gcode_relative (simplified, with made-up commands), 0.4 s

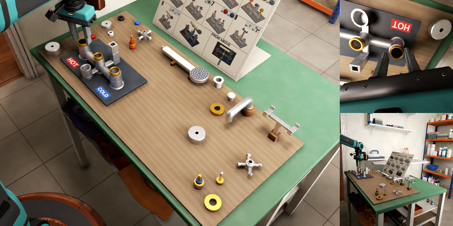R 513 358 94, 0 0 -100, -50 87 0, 37. Camera 198 -506 790, 39 49 -78, 79 -61 1

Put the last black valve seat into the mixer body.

G91 G1 X43.9 Y24.2 Z13.9
